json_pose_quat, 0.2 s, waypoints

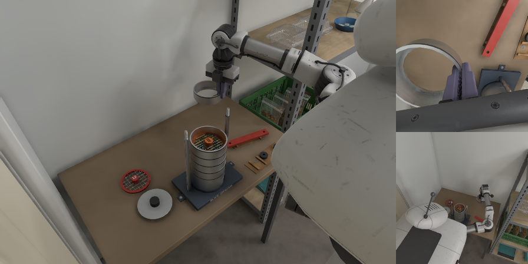R 746 -199 199, 0 0 -100, -95 -32 0, 3. Base. Camera 116 394 809, 58 -44 -68, -62 -79 -2
{"arm": {"position": [0.746, -0.199, 0.199], "rotation": [0.001, 0.813, -0.582, -0.002], "gripper": 0.003}, "base": [0.000, 0.000, 0.000]}

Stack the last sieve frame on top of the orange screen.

{"arm": {"position": [0.719, -0.158, 0.226], "rotation": [-0.002, 0.813, -0.582, -0.005], "gripper": 0.000}}
